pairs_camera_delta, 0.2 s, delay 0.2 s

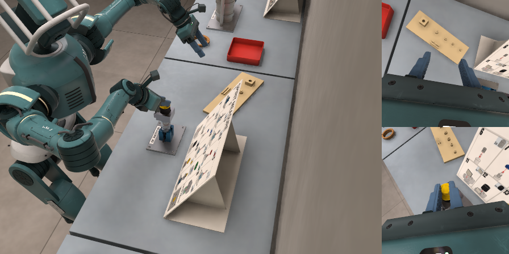R -90 -88 1386, 54 8 84, 71 50 -50, 16. L 45 -293 1524, 57 66 49, -19 69 -70, 60. Base. Camera 1092, 1 -71 -70

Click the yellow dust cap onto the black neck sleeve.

R: position x=-1 y=+8 z=+7 rotation rx=-0.4 ry=-0.4 rz=+0.4 grip=-8 | L: position x=+0 y=+0 z=+0 | base forward=+0 left=+0 turn_left=+0.0
